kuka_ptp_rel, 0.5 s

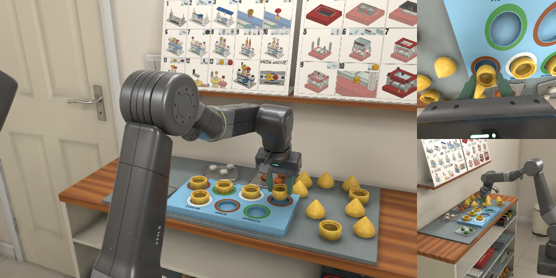R joints 19 34 68 3 61 -8, 618 -254 892, 30 -6 -95, 21 98 0, 43. Torso joints 266. Base. Camera -307 -278 1385, 91 22 -35, 22 -98 -4

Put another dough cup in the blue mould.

PTP_REL {A1 0.25, A2 0.48, A3 1.96, A4 0.39, A5 -2.77, A6 -1.03}
GRIP(57.7)
